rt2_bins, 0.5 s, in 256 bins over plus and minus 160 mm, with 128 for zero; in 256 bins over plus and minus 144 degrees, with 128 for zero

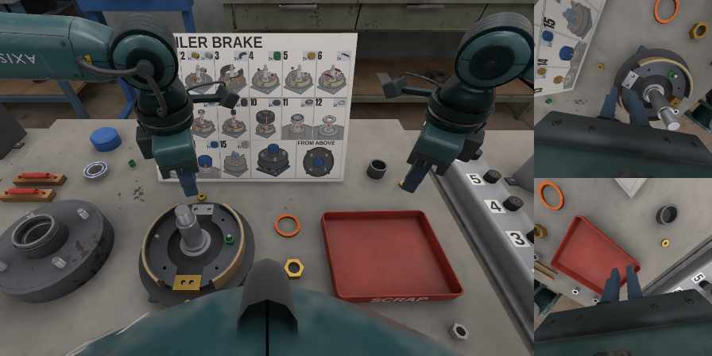R 392 -242 126, -1 0 -100, 82 -57 -1, 13. L 388 128 126, -1 1 -100, -96 -29 1, 21. Base. Camera 108 -1 452, 66 0 -75, 0 -100 0

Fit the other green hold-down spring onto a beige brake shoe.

0 128 128 128 128 128 128 225 128 128 128 128 128 128 207 114 167 128
